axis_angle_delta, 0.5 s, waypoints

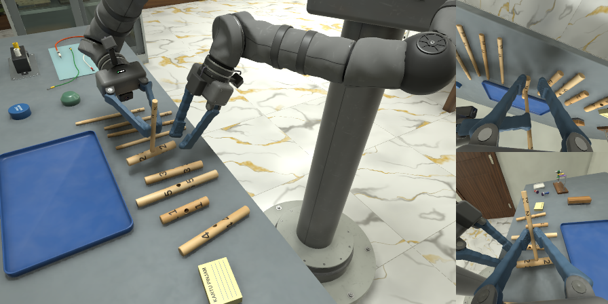R 508 -336 115, 44 82 -36, 88 -47 0, 8. L 443 -309 53, 36 -33 -87, 46 88 -14, 27. Camera 952 50 526, -69 -33 -64, -44 90 1

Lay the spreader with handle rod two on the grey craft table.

right position: 0.1 -10.5 1.1; rotation: -0.64 0.15 0.75 33.4; gripper: 0.0
left position: 2.5 5.1 0.6; rotation: 0.72 0.47 -0.51 22.8
